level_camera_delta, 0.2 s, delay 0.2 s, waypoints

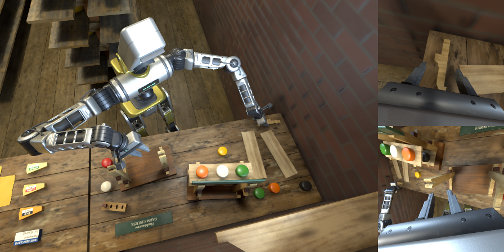R -164 745 238, 45 89 5, -80 43 -43, 31. L 549 1067 571, 67 73 10, 15 0 -99, 70. Base. Camera 1119, 4 90 43, 100 -4 0

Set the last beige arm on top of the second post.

R501501500500500500500 L505510500500500500500 B500500500
